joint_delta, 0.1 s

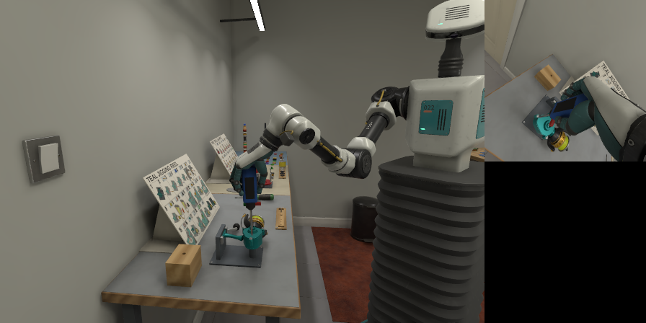R joints 52 -6 70 -30 -93 26, 634 -258 1050, -8 -9 -99, 83 -56 -2, 35, tips 16 23 124, 22 72 125, 3 73 126, -13 73 121, -28 67 109. Torso joints 390. Base. Camera 1112 338 1300, -59 -78 -21, -79 61 -2

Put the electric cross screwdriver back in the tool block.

R509503506500484496485t501539484i498478493m501487495r501496499l500500500 B500500500
